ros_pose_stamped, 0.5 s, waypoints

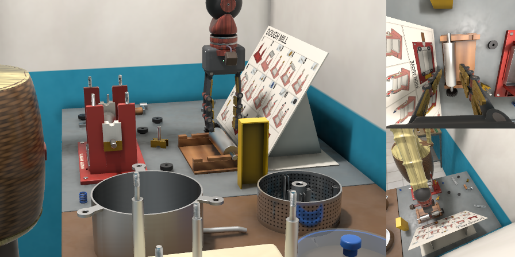R 616 -61 89, -1 0 -100, -100 9 1, 50. Camera 126 -1412 523, 28 91 -30, 95 -30 -1
pose: {position: {x: 0.6158, y: -0.0607, z: 0.0889}, orientation: {x: 0.673, y: -0.740, z: -0.002, w: 0.001}}
gripper: {position: 0.0504}

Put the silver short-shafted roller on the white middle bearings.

pose: {position: {x: 0.6161, y: -0.0599, z: 0.0419}, orientation: {x: 0.673, y: -0.740, z: -0.003, w: 0.001}}
